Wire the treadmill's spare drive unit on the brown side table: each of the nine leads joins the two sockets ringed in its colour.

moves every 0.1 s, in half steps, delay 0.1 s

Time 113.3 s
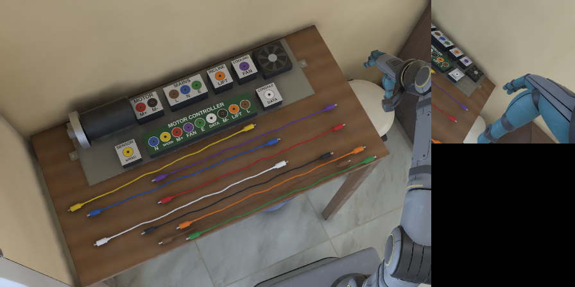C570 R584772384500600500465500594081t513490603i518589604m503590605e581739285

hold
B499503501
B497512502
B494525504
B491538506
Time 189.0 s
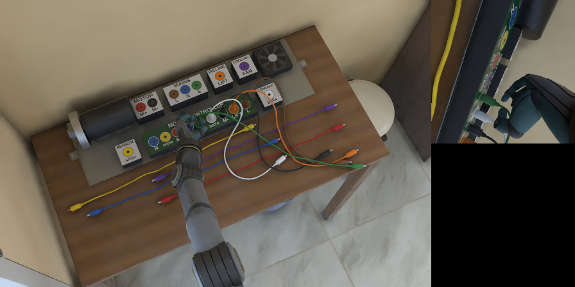C570 R483836391556546568425493566008t510525589i515554591m505537555e497768282

R482436474487506538500t504498501i500501500m500499506
R487444478486506544500m500500505
R489448477482506547500
R486454474482504547500
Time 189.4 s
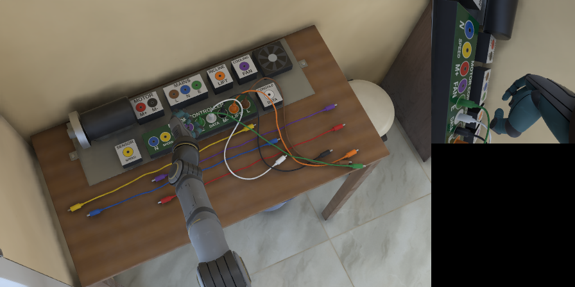C570 R480827386546563562431481570010t514523590i515556591m505536561e501760276

R483460468481502547500t500500501
R480470462478502546500m500500501e533464475
R478478457476502546500e529468476
R475486453474502544500
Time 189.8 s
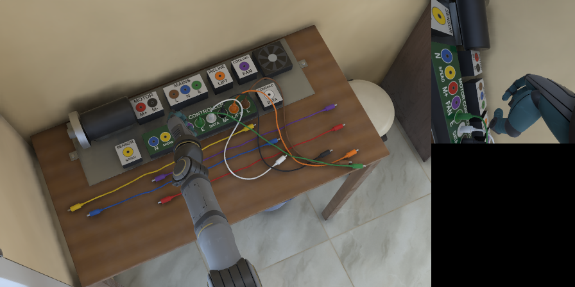C570 R476822380527580553438472573010t514523591i515556591m505536562e506753272

R475492453474500542500
R475500453471500540500
R475510455469500539500
R476520457467500539500
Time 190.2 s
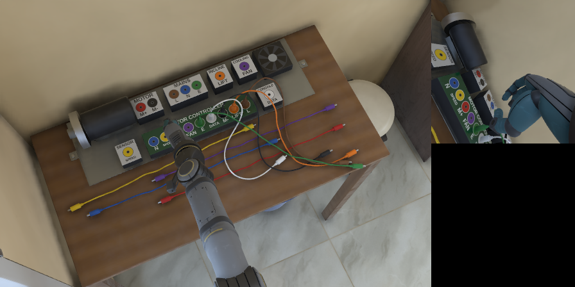C570 R471822371504593537446471579010t514523591i515556591m505536562e507750268

R478528459465500537500
R483536464465500535500
R486542470462500534500
R486548476462502534500
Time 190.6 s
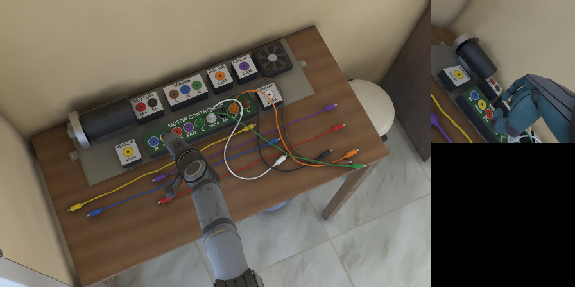C570 R467827365487597520451476584010t514523591i515556591m505536562e507751269

R489550481462502534500
R492550485462504532500
R494548489460504532500
R497548490460504530500
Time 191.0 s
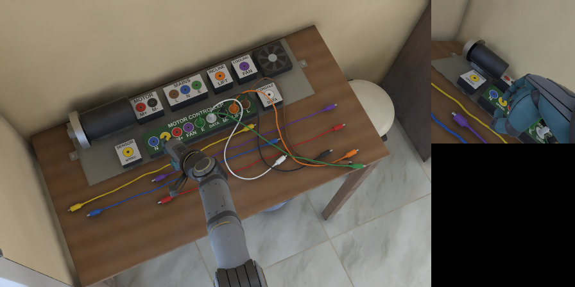C570 R465835361470595499456487589010t514523591i515556591m505536562e508755274

R497548490462504530500
R494552489467504523500
R494554489476504518500
R495542491485504510500
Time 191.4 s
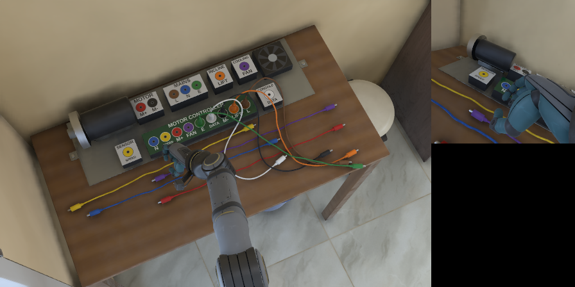C570 R463844359456588482459499591010t514523591i515556591m505536562e508761280

R499524496495502505500
Re494504501
hold
hold
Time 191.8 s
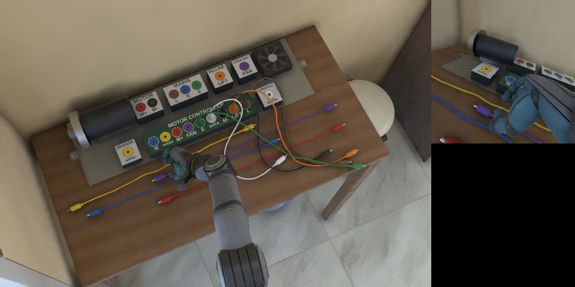C570 R463847358454586480460500592010t514523591i515556591m505536562e508762282

hold
hold
R487512492
R473524484
R467538481
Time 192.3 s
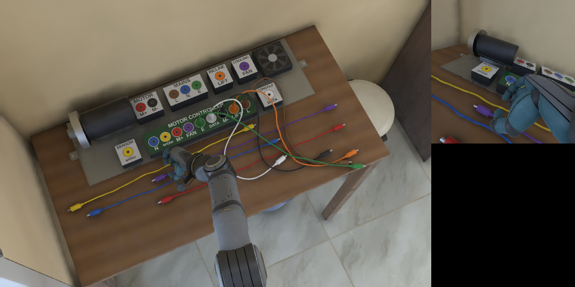C570 R462848358454586480460500592010t514523591i515556591m505536562e507763282

R473544484
R482544490
R493538497
R498524500
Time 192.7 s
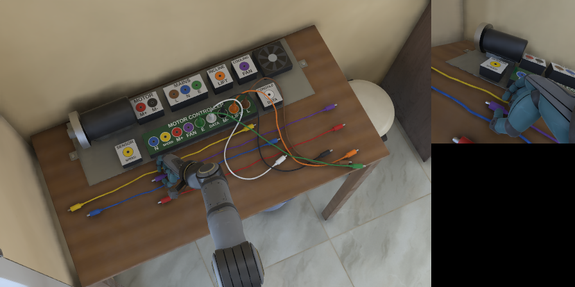C570 R458855355454587480460500592010t514523591i515556591m505536562e506765284

hold
hold
hold
hold
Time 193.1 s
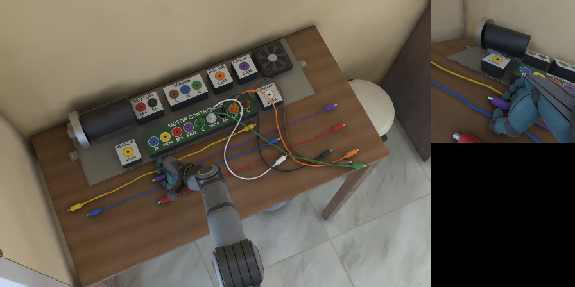C570 R458857355454587480460500592010t515523591i515556591m505536562e506766284

Rt500499500
Rt500505500i500495500
hold
Rt500504500
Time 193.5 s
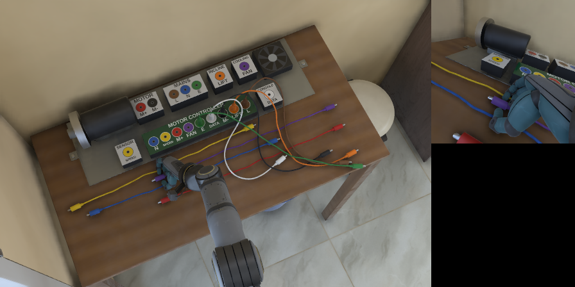C570 R458857355454587480460500592006t515526591i515553592m505536562e506766284

Ri501495500
Rt500502500i501495500
Ri500501500
Rt499501499i500497499
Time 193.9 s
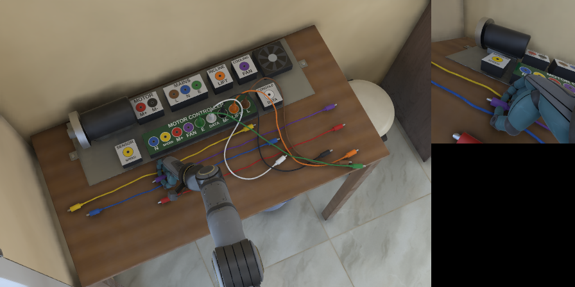C570 R458857355454587480460500592003t515527591i515550592m505536562e506766284

Rt500507496i501492496m500500498
Rt500511494i502488493m500500497
Rt501512494i502488493
R502490500m500500497
